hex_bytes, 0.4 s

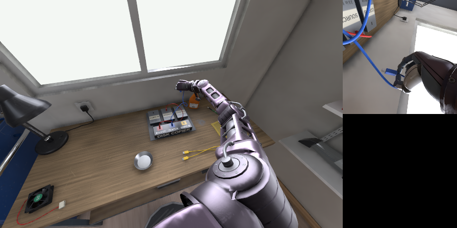R 51 437 680, -19 47 86, -98 -12 -15, 0, tips 14 28 90, 18 41 92, 5 38 53, -8 36 47, -18 35 43. Base. Head -39 46. Camera 657, 0 72 69, 100 0 0

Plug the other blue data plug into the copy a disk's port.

9CC7C08FA800800800FFF800800800800800800800800800800800800800800800800800800800800
